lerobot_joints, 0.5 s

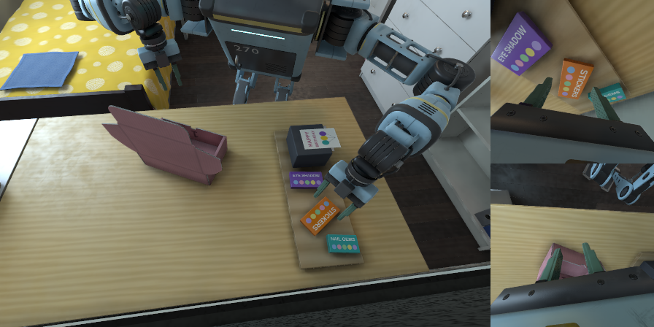R joints 127 69 -74 140 103 -90 34, 363 -238 151, 10 16 -98, -63 77 6, 39. L joints 121 59 -89 96 88 -69 2, 602 322 61, 28 -20 -94, 57 82 0, 74. Torso joints 299. Base. Camera 886 143 653, -50 -12 -86, -26 96 2
{"right_j1.pos": 127.4, "right_j2.pos": 68.5, "right_j3.pos": -74.5, "right_j4.pos": 140.3, "right_j5.pos": 102.8, "right_j6.pos": -90.5, "right_j7.pos": 34.3, "right_grip.pos": 36, "left_j1.pos": 121.1, "left_j2.pos": 58.9, "left_j3.pos": -88.9, "left_j4.pos": 95.6, "left_j5.pos": 87.7, "left_j6.pos": -68.7, "left_j7.pos": 2.1, "left_grip.pos": 67, "t1.pos": 298.6, "forward.pos": 0.0, "left.pos": 0.0, "turn_left.pos": 0.0}

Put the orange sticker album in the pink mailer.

{"right_j1.pos": 127.4, "right_j2.pos": 68.5, "right_j3.pos": -74.5, "right_j4.pos": 140.3, "right_j5.pos": 102.9, "right_j6.pos": -90.5, "right_j7.pos": 34.3, "right_grip.pos": 36, "left_j1.pos": 118.0, "left_j2.pos": 56.9, "left_j3.pos": -89.4, "left_j4.pos": 93.0, "left_j5.pos": 85.9, "left_j6.pos": -65.6, "left_j7.pos": 1.7, "left_grip.pos": 67, "t1.pos": 298.6, "forward.pos": 0.1, "left.pos": 0.0, "turn_left.pos": 0.0}
